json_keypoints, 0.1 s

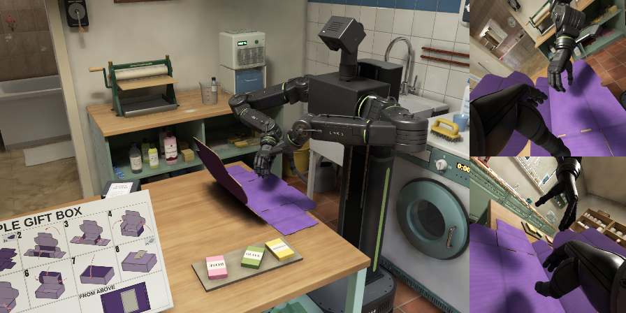R 413 -5 69, 30 30 -91, 64 64 42, 26, tips 13 19 105, 17 58 105, 3 59 105, -10 59 102, -23 61 92. L 432 113 151, 0 0 -100, -35 94 0, 81, tips 13 11 103, 18 -89 104, 4 -90 105, -11 -90 102, -24 -88 86. Base. Camera 1181 1144 765, -44 -80 -41, -87 49 -3
{"right": {"points": [377.3, -40.6, 178.2, 398.4, -19.6, 59.7, 428.0, 10.1, 79.2], "thumb": [12.9, 19.5, 104.7], "index": [17.3, 58.3, 105.3], "middle": [3.3, 58.5, 105.2], "ring": [-10.4, 59.4, 102.1], "little": [-23.5, 61.2, 91.7]}, "left": {"points": [432.2, 112.9, 270.7, 414.4, 160.3, 150.8, 449.3, 66.0, 150.5], "thumb": [12.7, 10.8, 103.1], "index": [17.9, -89.2, 104.1], "middle": [3.6, -89.7, 105.2], "ring": [-10.8, -90.0, 102.0], "little": [-23.9, -88.1, 85.6]}, "base": [0.0, 0.0, 0.000]}

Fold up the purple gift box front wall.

{"right": {"points": [378.3, -40.7, 177.7, 399.3, -19.8, 59.1, 429.1, 10.1, 78.8], "thumb": [13.1, 19.1, 104.1], "index": [17.3, 58.4, 105.3], "middle": [3.3, 59.4, 105.4], "little": [-23.4, 61.1, 91.7]}, "left": {"points": [433.3, 112.9, 270.1, 415.5, 160.3, 150.3, 450.4, 65.9, 150.0], "thumb": [12.8, 10.7, 103.2], "index": [18.2, -88.9, 103.8], "middle": [3.8, -90.0, 105.1], "ring": [-10.7, -89.9, 101.7], "little": [-24.0, -88.3, 85.7]}, "base": [-4.2, 0.1, 0.000]}
